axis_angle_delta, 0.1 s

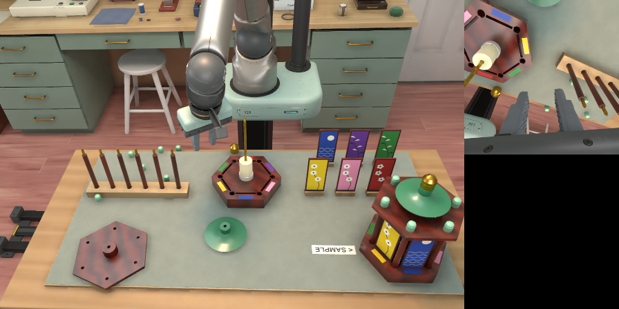R 473 -117 204, -22 -13 -97, 50 -86 0, 32. Camera 1188 8 820, -74 -6 -67, -5 100 -4

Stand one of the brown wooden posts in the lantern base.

position: -1.0 -4.0 0.4; rotation: 0.48 -0.88 0.00 9.0
